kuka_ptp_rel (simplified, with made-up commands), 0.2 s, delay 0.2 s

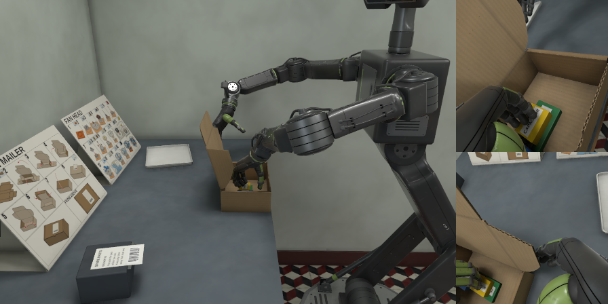R joints 83 42 -98 65 132 -57 19, 548 -163 154, -49 65 -58, 85 23 -47, 96, tips 15 -12 123, 22 105 124, 4 106 125, -12 106 122, -27 103 103. L joints 80 33 -109 104 49 -39 62, 451 26 54, -13 -13 -98, -84 55 3, 50, tips 15 -14 124, 21 -79 125, 4 -79 125, -13 -82 122, -27 -81 109. Torso joints 453. Base. Camera 398 1140 605, 11 -93 -36, -99 -11 -2

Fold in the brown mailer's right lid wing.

R: PTP_REL {A1 1.54, A2 5.86, A3 -1.45, A4 11.22, A5 -4.05, A6 5.97, A7 5.86}
R: GRIP(95.5)
L: GRIP(58.9)
L: SET_middle({middle_x -0.9, middle_y 0.1, middle_z -0.7})
L: SET_ring({ring_x 0.0, ring_y 1.3, ring_z -0.3})
